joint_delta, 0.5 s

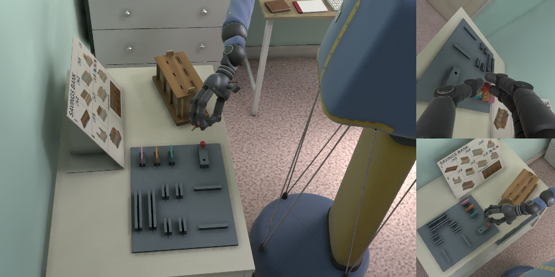R joints 57 46 -96 132 -8 -28 91, 536 117 956, 31 83 -46, 60 21 77, 4, tips 0 -15 176, 15 7 176, -15 17 178. Torso joints 789. Camera 466 1281 2110, 3 -69 -73, -99 -10 6

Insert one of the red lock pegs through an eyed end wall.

R561572500512466567222496t500505499i500502500m500491497
